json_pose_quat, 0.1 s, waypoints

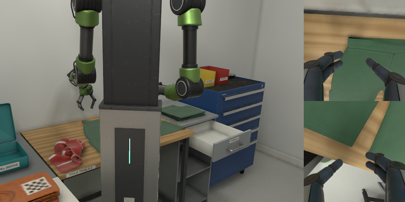R 278 -41 889, 14 -4 -99, 94 -31 15, 50, tips 0 -34 145, 12 32 147, -12 32 147. L 531 362 918, 0 -1 -100, 62 -78 0, 50, tips 0 34 146, 12 -33 146, -12 -33 146. Base. Camera -1214 -110 1497, 96 2 -28, 3 -100 3
{"right": {"position": [0.278, -0.041, 0.889], "rotation": [0.058, 0.809, 0.583, 0.048], "gripper": 0.050, "thumb": [0.000, -0.034, 0.145], "index": [0.012, 0.032, 0.147], "middle": [-0.012, 0.032, 0.147]}, "left": {"position": [0.531, 0.362, 0.918], "rotation": [0.002, 0.944, 0.329, -0.002], "gripper": 0.050, "thumb": [0.000, 0.034, 0.146], "index": [0.012, -0.033, 0.146], "middle": [-0.012, -0.033, 0.146]}, "base": [0.000, 0.000, 0.000]}

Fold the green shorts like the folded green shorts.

{"right": {"position": [0.236, 0.030, 0.894], "rotation": [0.028, 0.884, 0.465, 0.043], "thumb": [0.000, -0.035, 0.145], "index": [0.012, 0.033, 0.146], "middle": [-0.012, 0.033, 0.146]}, "left": {"position": [0.544, 0.369, 0.915], "rotation": [-0.001, 0.941, 0.338, 0.000]}}
